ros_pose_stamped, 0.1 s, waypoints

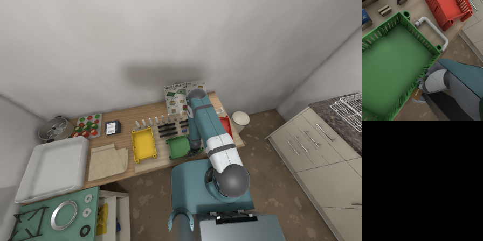R 317 89 70, -13 59 -80, 11 -79 -60, 0, tips 22 55 114, 21 42 64, 5 41 113. Base. Head -4 58. Camera 9 168 1080, 53 -3 -84, -6 -100 0
pose: {position: {x: 0.3171, y: 0.0885, z: 0.0700}, orientation: {x: -0.946, y: -0.071, z: 0.044, w: 0.314}}
gripper: {position: 0.0000}
thumb: {thumb_x: 0.0223, thumb_y: 0.0549, thumb_z: 0.1144}
index: {index_x: 0.0207, index_y: 0.0421, index_z: 0.0638}
middle: {middle_x: 0.0052, middle_y: 0.0407, middle_z: 0.1133}
base: {forward: 0.0000, left: 0.0000, turn_left: 0.000}
head: {pan: -0.064, tilt: 1.006}

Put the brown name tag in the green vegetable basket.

pose: {position: {x: 0.3171, y: 0.0885, z: 0.0700}, orientation: {x: -0.946, y: -0.063, z: 0.044, w: 0.315}}
thumb: {thumb_x: 0.0210, thumb_y: 0.0539, thumb_z: 0.1158}
index: {index_x: 0.0207, index_y: 0.0411, index_z: 0.0641}
middle: {middle_x: 0.0050, middle_y: 0.0416, middle_z: 0.1114}
base: {forward: 0.0001, left: 0.0000, turn_left: 0.000}
